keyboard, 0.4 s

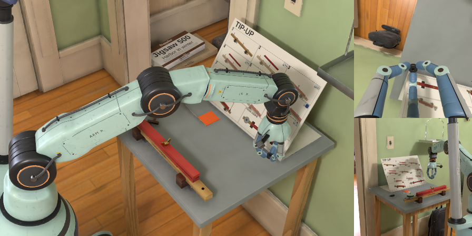R 288 1194 1122, 0 100 0, -42 0 91, 16, tips 0 -15 147, 14 8 147, -14 8 147. Base. Camera 1274, 0 68 73, 100 0 0

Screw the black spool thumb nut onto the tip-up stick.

> a43 r64 w21 q12 x15
